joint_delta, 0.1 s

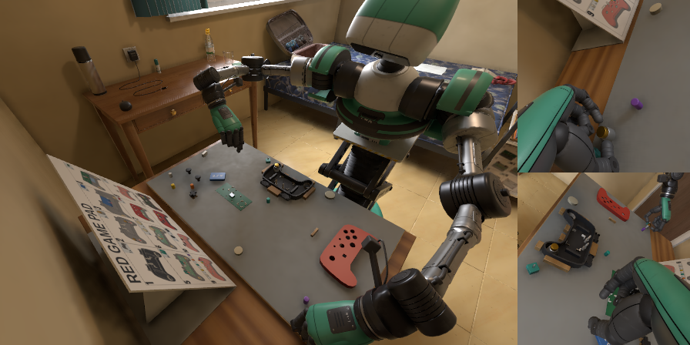R joints 95 74 -68 98 119 -80 -55, 508 -283 116, 0 0 -100, 18 98 0, 16, tips 15 25 125, 15 68 125, 6 44 75, -9 40 66, -22 39 59. L joints 86 24 -45 44 73 -70 -38, 744 204 25, 0 0 -100, -70 71 0, 14, tips 17 -26 107, 17 -68 108, 6 -43 74, -10 -40 66, -22 -39 59. Torso joints 133. Base. Camera 913 213 564, -54 -52 -67, -68 73 -2

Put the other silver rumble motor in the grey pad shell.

Rt500500500i500500500m501500500r500500501l500500500 L500500500500500500500496t501496500i501504500m500500499l500500500 B500500500
